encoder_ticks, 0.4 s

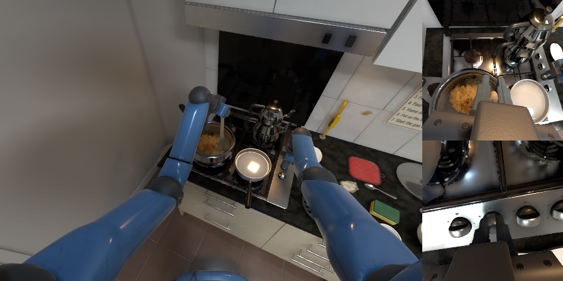R joints 17 46 29 0 -75 -82, 637 -384 87, -1 0 -100, 91 -41 -1, 16. L joints -19 41 78 15 -79 -18, 727 -60 366, 52 -44 -74, -64 -77 1, 14. Torso joints 839. Base. Head 0 50. Camera 106 1 911, 64 0 -77, 0 -100 0
2239,2571,2378,2048,1191,1110,16,1836,2518,2939,2214,1145,1839,14,839,0,0,2048,2049,2616

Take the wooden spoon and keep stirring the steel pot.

2241,2582,2356,2049,1202,1111,0,1835,2520,2935,2212,1147,1838,0,839,0,0,2048,2051,2616
